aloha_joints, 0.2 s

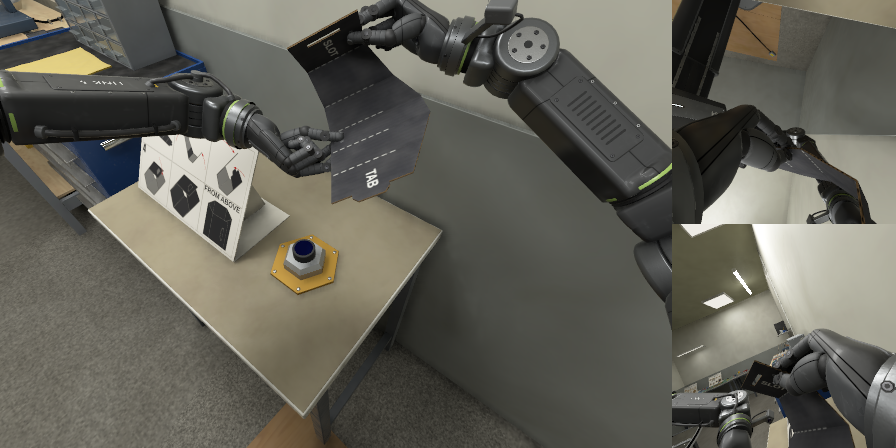R joints 73 34 -55 87 129 -30 14, 585 5 494, -23 95 -20, 87 29 40, 0, tips 12 34 104, 20 41 105, 5 44 105, -9 36 47, -18 35 43. L joints 111 39 -125 90 14 61 -60, 510 21 384, 18 -95 24, 70 29 66, 0, tips 9 -35 103, 19 -38 104, 6 -47 106, -9 -36 47, -18 -35 43. Torso joints 755. Base. Head 3 49. Camera 133 4 646, 66 3 -75, 5 -100 0
[1.929, 0.682, -2.175, 1.572, 0.250, 1.069, -1.053, 0.00, 0.009, -0.035, 0.103, 0.019, -0.038, 0.104, 0.006, -0.047, 0.106, -0.009, -0.036, 0.047, -0.018, -0.035, 0.043, 1.270, 0.598, -0.964, 1.517, 2.258, -0.532, 0.241, 0.00, 0.012, 0.034, 0.104, 0.020, 0.041, 0.105, 0.005, 0.044, 0.105, -0.009, 0.036, 0.047, -0.018, 0.035, 0.043, 0.755, 0.000, 0.000, 0.000, 0.051, 0.851]

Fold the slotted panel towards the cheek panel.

[1.863, 0.642, -2.140, 1.471, 0.279, 1.221, -0.936, 0.00, 0.022, -0.069, 0.081, 0.015, -0.025, 0.098, 0.003, -0.025, 0.093, -0.009, -0.036, 0.047, -0.018, -0.035, 0.043, 1.273, 0.606, -0.953, 1.554, 2.254, -0.529, 0.236, 0.00, 0.020, 0.067, 0.083, 0.014, 0.024, 0.096, 0.003, 0.025, 0.092, -0.009, 0.036, 0.046, -0.018, 0.035, 0.043, 0.756, 0.000, 0.000, 0.000, 0.051, 0.851]
